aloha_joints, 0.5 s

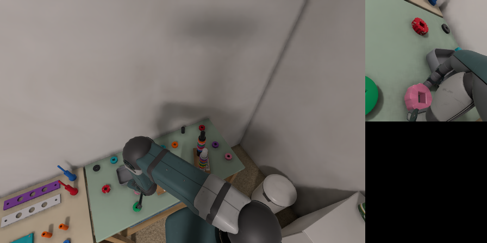R joints -49 84 96 -38 -7, 375 376 18, 6 -4 -100, 59 81 0, 25, tips 15 18 124, 15 73 126, 6 44 64. Torso joints 841. Base. Camera 15 164 1047, 62 -8 -78, -12 -99 0
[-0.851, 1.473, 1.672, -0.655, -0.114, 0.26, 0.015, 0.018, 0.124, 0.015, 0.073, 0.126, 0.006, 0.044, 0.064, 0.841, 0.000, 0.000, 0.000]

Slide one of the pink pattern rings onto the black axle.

[-0.815, 1.502, 1.689, -0.733, 0.416, 0.11, 0.016, 0.029, 0.122, 0.016, 0.061, 0.124, 0.006, 0.045, 0.063, 0.841, 0.000, 0.000, 0.000]
